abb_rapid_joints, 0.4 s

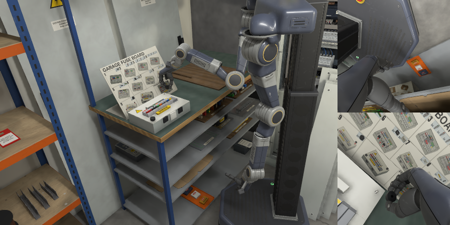R joints -53 36 56 96 -39 -78 9, 539 -158 962, -1 0 -100, 93 -37 0, 19, tips 15 29 124, 24 63 126, 6 63 125, -10 43 58, -21 41 52. L joints 37 -10 2 18 70 -37 48, 171 93 512, 72 -58 -38, 49 6 87, 96, tips 15 12 123, 21 -106 124, 4 -106 125, -13 -107 122, -28 -104 102. Torso joints 660. Base. Camera 162 1231 1616, 23 -84 -50, -97 -21 -10
T_ROB_R: MoveAbsJ [-53.0,36.3,56.0,95.6,-38.7,-77.8,9.2], vmax, fine, tool0;
T_ROB_R: g_MoveTo 19.0;
T_ROB_R: Set_thumb [15.2,28.7,124.4];
T_ROB_R: Set_index [24.1,62.8,125.6];
T_ROB_R: Set_middle [5.9,62.6,124.9];
T_ROB_R: Set_ring [-9.6,42.5,58.1];
T_ROB_R: Set_little [-21.3,41.4,52.4];
T_ROB_L: MoveAbsJ [37.1,-10.0,2.1,17.7,70.3,-37.0,47.5], vmax, fine, tool0;
T_ROB_L: g_MoveTo 96.0;
T_ROB_L: Set_thumb [15.1,12.0,123.1];
T_ROB_L: Set_index [21.1,-105.7,124.2];
T_ROB_L: Set_middle [4.0,-106.2,125.3];
T_ROB_L: Set_ring [-12.5,-106.9,121.6];
T_ROB_L: Set_little [-28.1,-104.4,102.2];
Set_torso [660.3];
Set_base [0.0,0.0,0.0];

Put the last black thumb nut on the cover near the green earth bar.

T_ROB_R: MoveAbsJ [-52.2,38.0,53.7,91.9,-37.2,-76.0,6.8], vmax, fine, tool0;
T_ROB_R: g_MoveTo 4.5;
T_ROB_R: Set_thumb [16.2,35.2,123.3];
T_ROB_R: Set_index [22.9,59.2,124.7];
T_ROB_R: Set_middle [5.9,60.1,123.9];
T_ROB_R: Set_ring [-9.7,42.6,58.0];
T_ROB_R: Set_little [-20.8,41.6,52.1];
T_ROB_L: MoveAbsJ [37.1,-10.0,2.1,17.8,70.3,-37.0,47.5], vmax, fine, tool0;
